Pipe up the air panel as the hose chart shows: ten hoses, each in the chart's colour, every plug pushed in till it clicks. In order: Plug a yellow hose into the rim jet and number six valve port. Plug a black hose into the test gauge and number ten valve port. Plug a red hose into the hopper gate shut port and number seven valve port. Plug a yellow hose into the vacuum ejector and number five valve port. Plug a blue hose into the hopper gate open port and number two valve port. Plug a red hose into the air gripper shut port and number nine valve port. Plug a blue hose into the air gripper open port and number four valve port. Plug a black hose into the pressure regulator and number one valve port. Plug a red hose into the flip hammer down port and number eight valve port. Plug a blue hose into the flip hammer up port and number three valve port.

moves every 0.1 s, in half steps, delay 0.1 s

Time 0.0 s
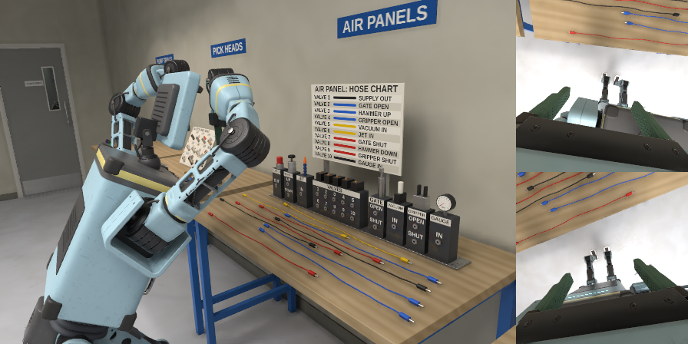C514 R473555547500600501544501410110e491538482 L429545612499600500543501410110e366522643

hold
R500496500 L500496500
R498484499e498486499 L498484499e498486499
R496468498501500498500e495468497 L496470498501500498500e496470498
R496456498e491456496 L496458498e495458497
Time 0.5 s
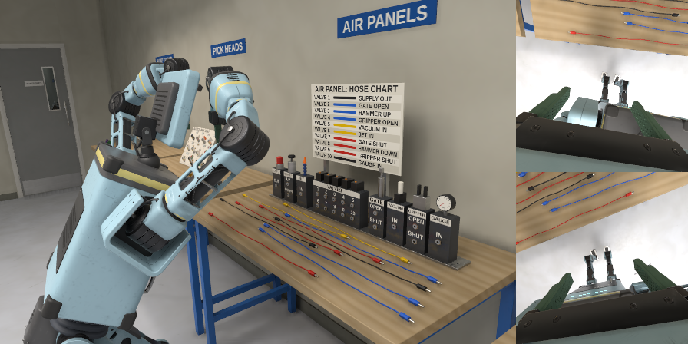C514 R473552547501600501544501410110e491537482 L428542612499600500543501410110e366521643

R496448498e489454499 L496448498e496454494
R498446499e488452501 L498444499e495452491
R498448499501500498500e487452498 L498448499501500498500e495452491
R498458499e491458496 L498458499e492454494
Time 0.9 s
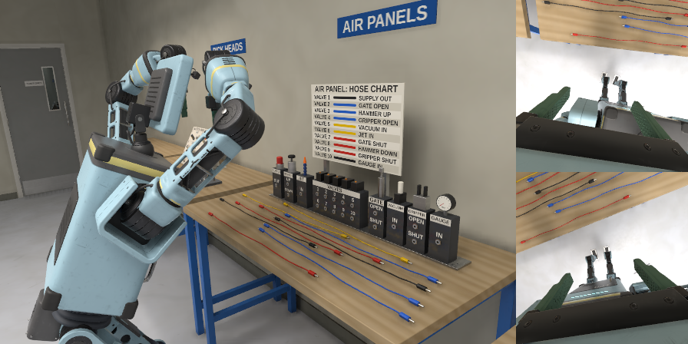C514 R472540547501600501544501410110e488526482 L428531612500600501543501410110e364511641

R498460499e493460497 L496462498e490454493
R498460499e490458497 L498460499e490452493
R498456499e487456496 L498456499e491450491
R498456499e485456495 L498456499e490450488
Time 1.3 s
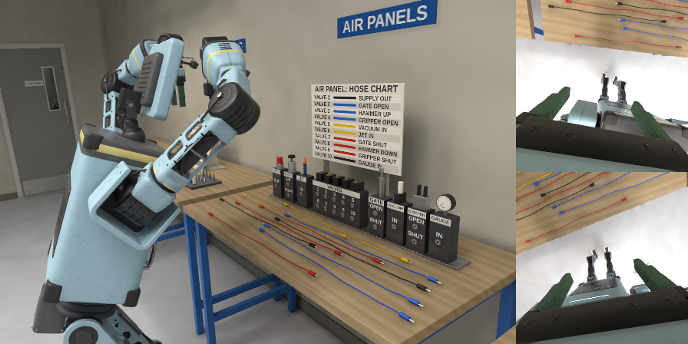C514 R472531546502600502544501410110e486517481 L427521611501600501544501410110e362501640

R500460500e487460496 L500460500e490452488
R502464501e484462497 L502462501e490452488
R504466502e482462496 L504464502e493454488
R505476503e482468496 L505474503499500502500e498462495
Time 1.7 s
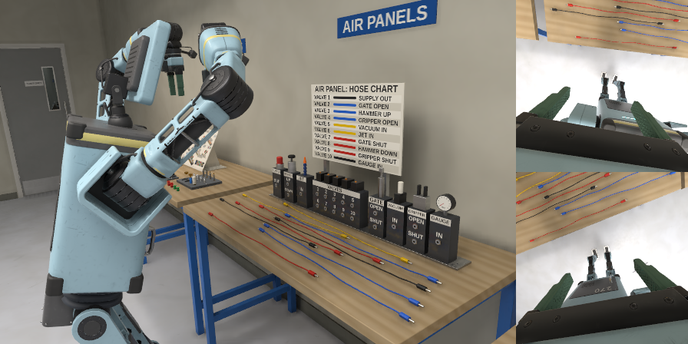C514 R472522546502600502544501410110e483507480 L427512611501600501543501410110e360490637

R509490504499500502500e485478495 L509490504e506474501
R509502504498500504500 L513502506499500502500
R507508503
hold
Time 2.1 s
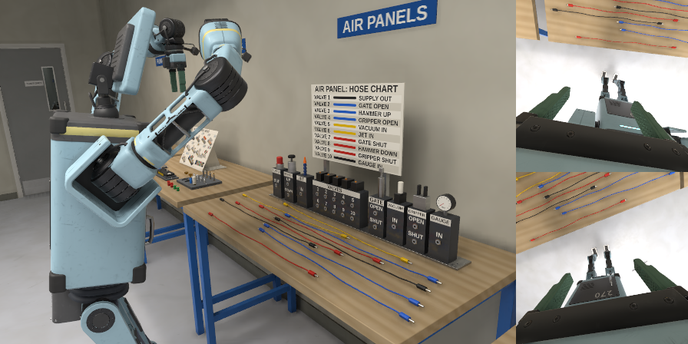C514 R473520547500600501544501410110e480502480 L429511612499600500543501410110e361484637

hold
hold
L496498498500500500500 B501500500
B508498502
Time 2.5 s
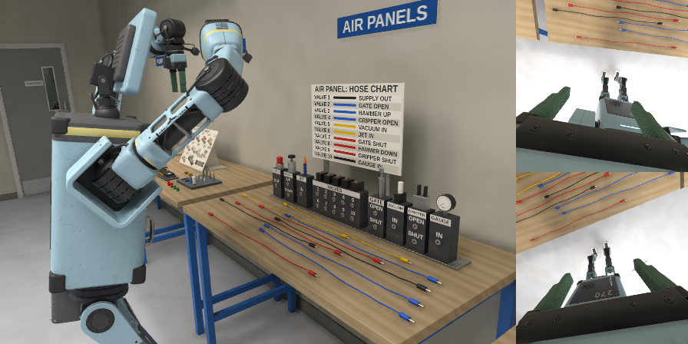C514 R473520547500600501544501410110e480503480 L429511612499600500543501410110e361484637

B520496505
B532494508
B543492511
B552490513
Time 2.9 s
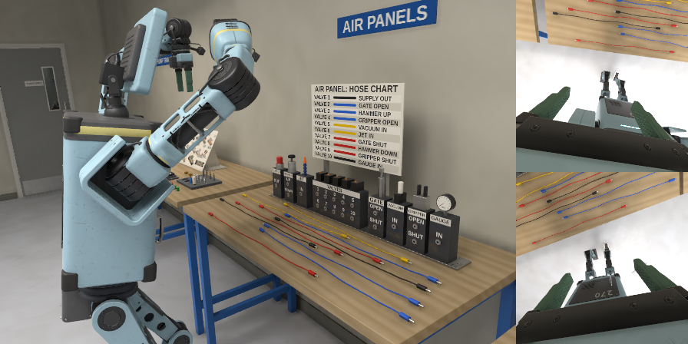C514 R482520551501600501545501411110e488503483 L436510615499600500545501411110e367484638

B558490514
B561489515
B562489515
B561489515
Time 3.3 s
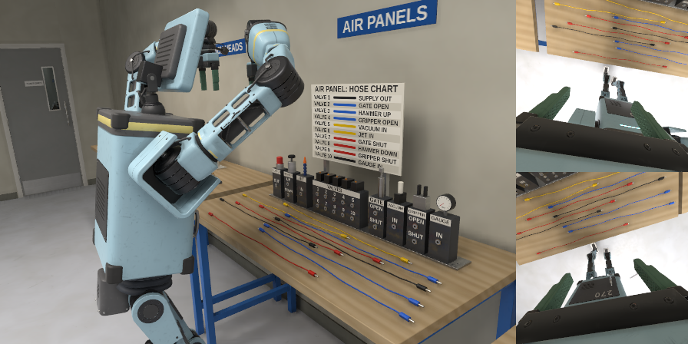C514 R507520563500600501549501413110e514503494 L459511625499600500549501413110e387484645

B557489514
B550491513
B542493511
B532494508
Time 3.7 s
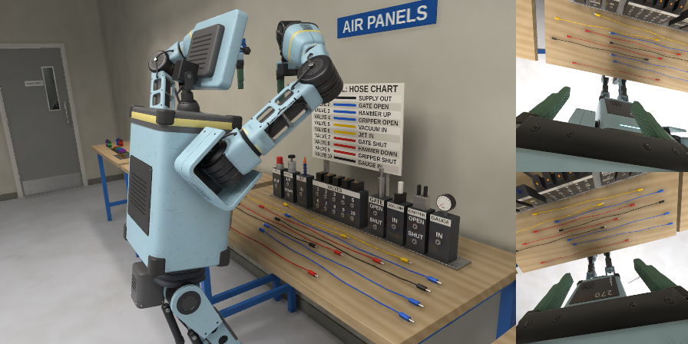C514 R530520575500600501553501415110e540503507 L479511635499600500553501415110e407484652

B520496505
hold
hold
hold
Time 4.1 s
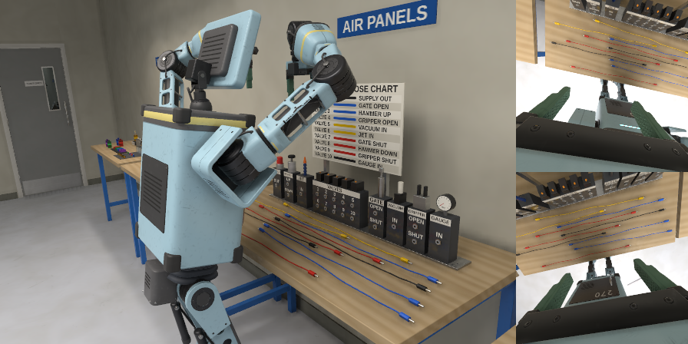C514 R537520579500600501554501416110e550503513 L485511638499600500554501416110e414484655

hold
hold
hold
hold
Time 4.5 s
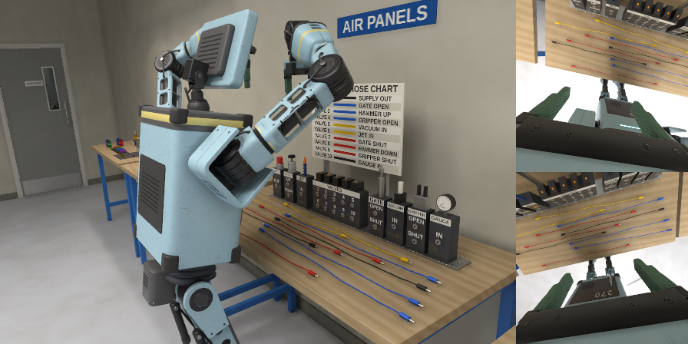C514 R536520579500600501554501416110e550503512 L484511638499600500554501416110e414484654

hold
hold
hold
hold
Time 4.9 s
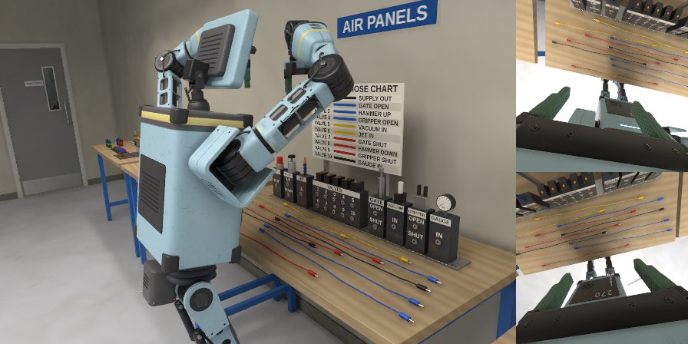C514 R535520578500600501554501416110e550503512 L483510638499600500554501416110e414484654

R509506501500502500500
R524522499500510496500
R547546497502520494500
R571570493501528491500
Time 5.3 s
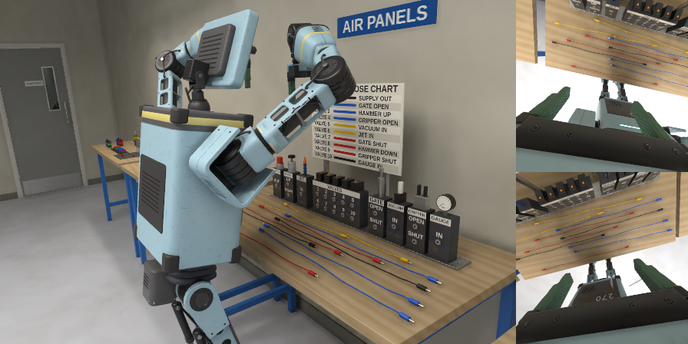C514 R539523579502600501549500413110e551504512 L484510638499600500554501416110e414484654

R593596488501536487500e539556465
R604616478501540484500e542568460
R607634466500544481500e539576449
R601646453501542479500e533580441
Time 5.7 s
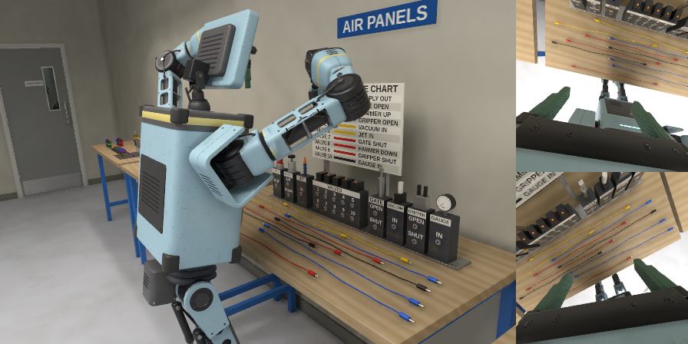C514 R560546575512599500523497403110e559515504 L484511638499600500554501416110e414484655

R590654444501538479500e527582435
R575654434500534478500e519582434
R555650428501530479500
R535632430502524482500
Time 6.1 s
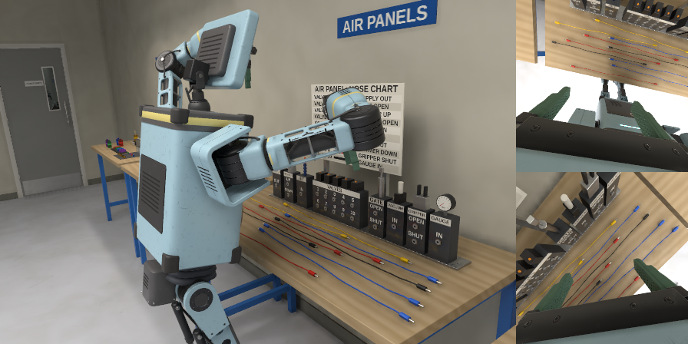C514 R579580562527596494494496400110e565534491 L484511638499600500554501416110e414484655

R519620434501518487500
R508596443502514489500
R500572455503510492500
R496550469502506494500
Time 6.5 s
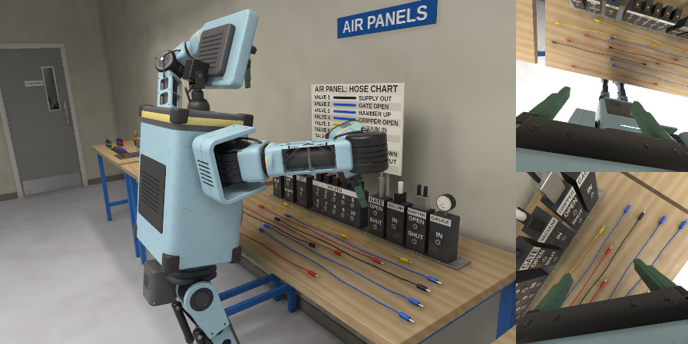C514 R583603549535593492480499402110e564546478 L484510638499600500554501416110e414484654

R496528483
R497510493
R499502497500502500500
hold
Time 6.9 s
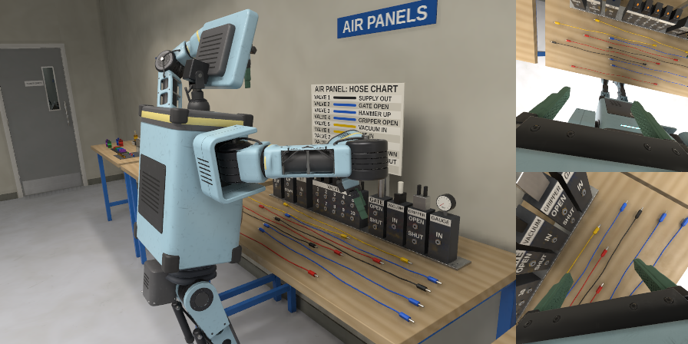C514 R582609546537593492478500402110e563550473 L484510638499600500554501416110e414484654

R502498501500500500500
hold
L499500502
L496500507501496498500
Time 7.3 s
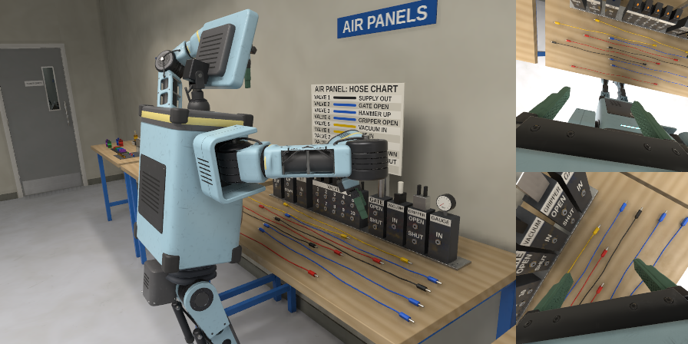C514 R582609546537593492478500402110e563550473 L484510638499600500554501416110e414484654

L494500513499492497500
L490500520499488497500
L487500527500486496500
L484500533500482493500e467506503
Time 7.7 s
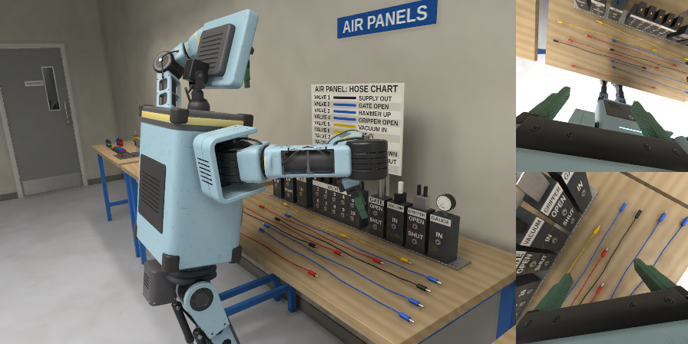C514 R582609546537593492478500402110e563550474 L482511641501600500559500419110e412485655

L479502536498478492500e462508504
L476504542498476492500e460512507
L472506548498474492500e456516510
L468510553496470491500e451520509
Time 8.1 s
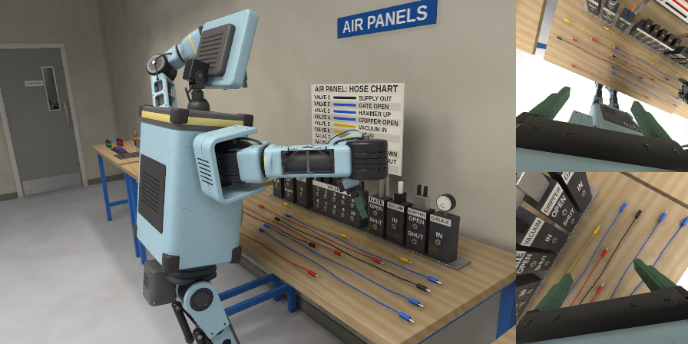C514 R582609546537593492478500402110e563550474 L477511650507600500572495431110e404487657

L465514556495468490500e448524512
L462518559492466490500e446530513
L461522558490466489500e445534515
L461530558490464489500e446542518
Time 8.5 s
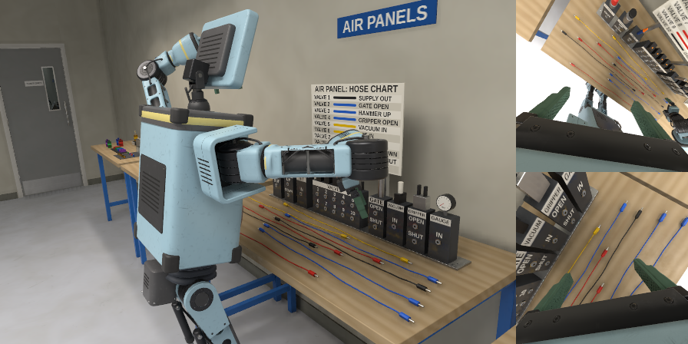C514 R582609546537593492478500402110e563550473 L470515662515599498586486451110e393492659

L461534558489464488500e444546517
L462544556486466489500e448552519
L463550555485466490500e450556518
L468558551484468492500e457562520
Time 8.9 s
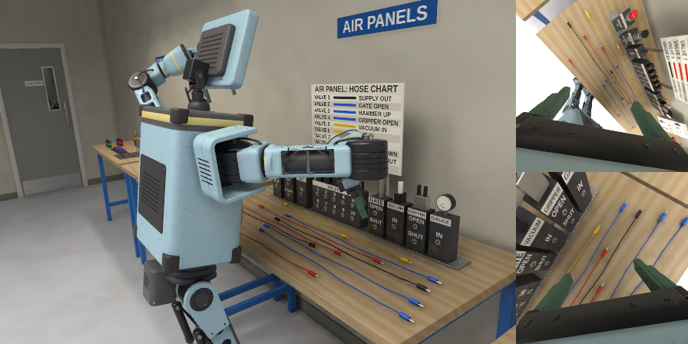C514 R582609546537593492478500402110e563550474 L461523675525597493594474477110e381503664

L473566547483470494500e463564521
R500500500 L479570544483472494500e467568522
L485574538484474495500e474566522
L492582535487478499500e482568524
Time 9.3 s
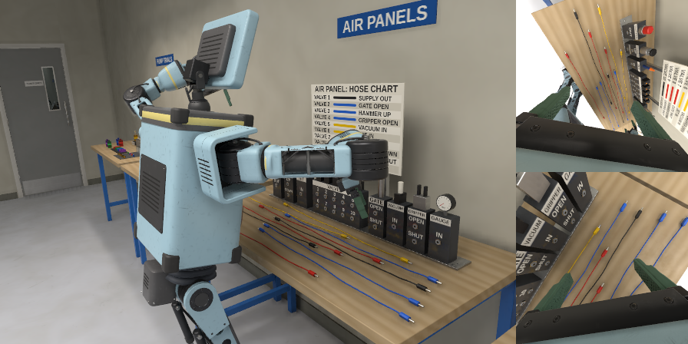C514 R582609546537593492478500402110e563550473 L455538685533594487595468503110e372517668

L495582530490482501500
L501584529491486504500
L506586525494488506500e505560522
L509586523497492508500e513560525
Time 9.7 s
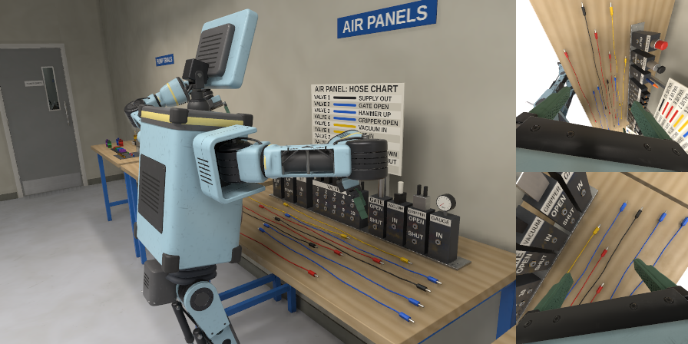C514 R582609546537593492478500402110e563550474 L455556691533593484594469518110e369531673

L515586517499496509500e515558524
L520582510501496510500e523552524
L526580504501498510500e525550523
L532578499504502509500e532546525
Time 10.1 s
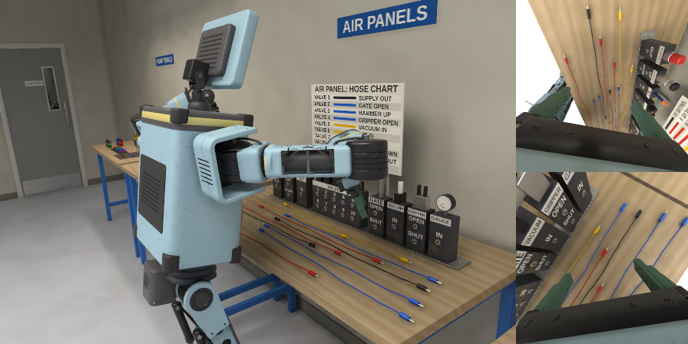C514 R582609546536593492478500402110e563550473 L458575694528595484595476521110e373544678

L535568496508506510500
L539568491508506510500
L541558488511508509500e538526519
L542556486511510509500e545518519
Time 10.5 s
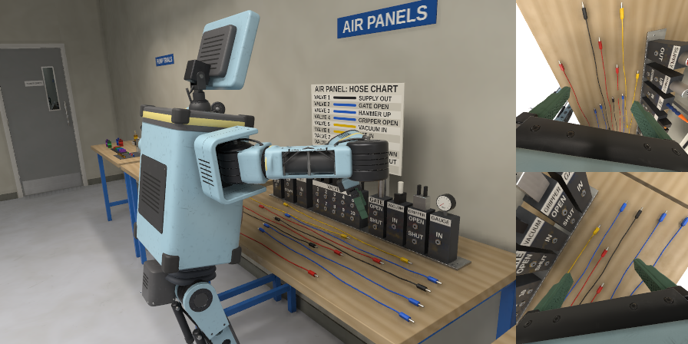C514 R582609546537593492478500402110e563550473 L466590693521597488597481517110e381554684

L546552484515512510500e551516521
L544552483515512510500e552516519
L540536485516510508500e545508515
L539530484517512506500e546502513
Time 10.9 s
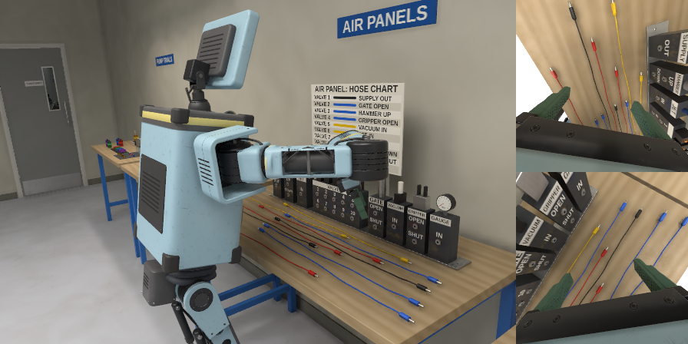C514 R582609546536593492478500402110e563550474 L475600690514599497599487507110e391558688

L535528487517512506500e545498512
L534526488517512506500e543496511
L533518490518512505500e542492508
L530512491519510503500e539490506
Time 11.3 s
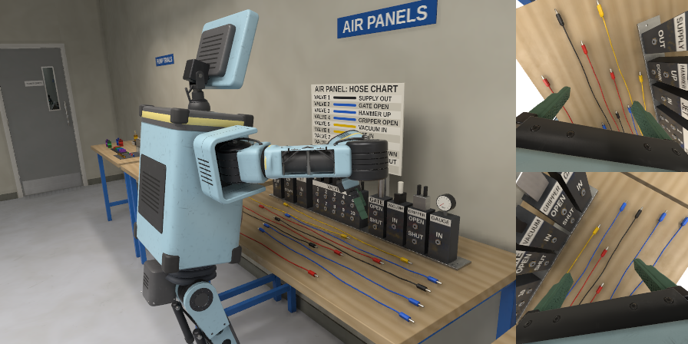C514 R582609546537593492478500402110e563550474 L483606687509599509600491496110e401557690

L526512493519510503500e537488505
L525508494517510504500e535488505
L521504497517510504500e531486503
L518504497515508502500e527486503
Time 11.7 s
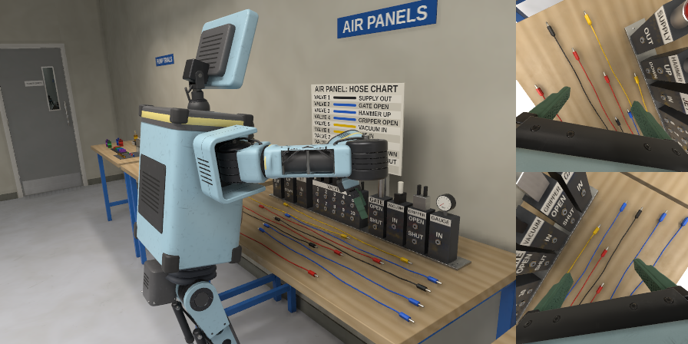C514 R582609546536593492478500402110e563550474 L489608686508597521599495487110e409555692

L517502499515508502500e522484502
L513504499513508501500e521488501
L512498500512506500500e516488501
L510500499509504501500e516490501
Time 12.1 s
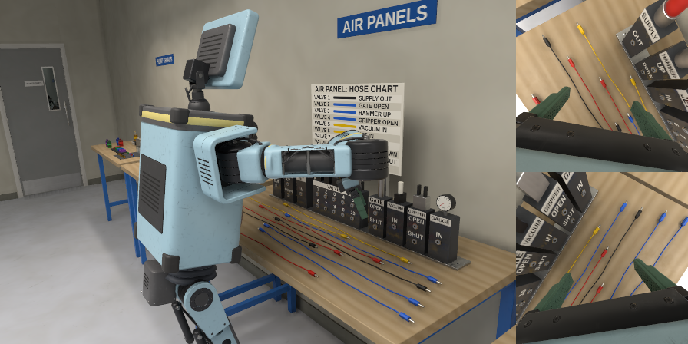C514 R582609546537593492478500402110e563550474 L492609685508595531598498481110e414552692

L509500501509504501500e512492500
L506500502506504502500e507494500
L503500499
hold
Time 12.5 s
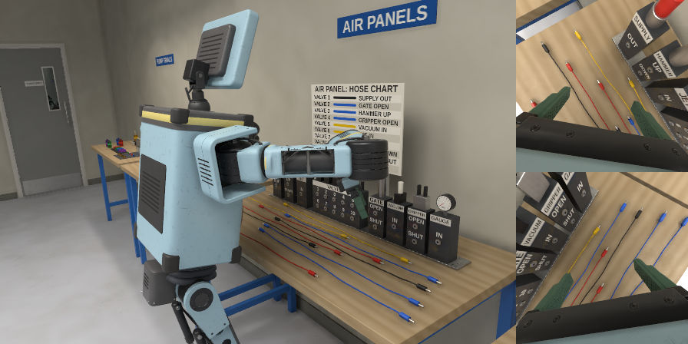C514 R582609546537593492478500402110e563550473 L494609685508593536598500478110e417550692

L500500500501500498500
hold
hold
L500500500 E500505
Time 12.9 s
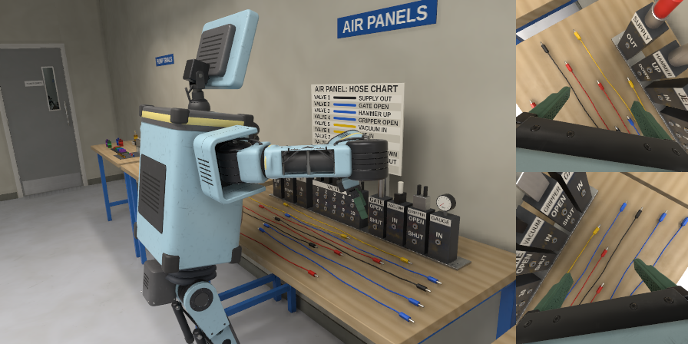C514 R582609546537593492478500402110e563550474 L494609685509593537598500478110e417550692

E500524
E500549
E500565
E500560
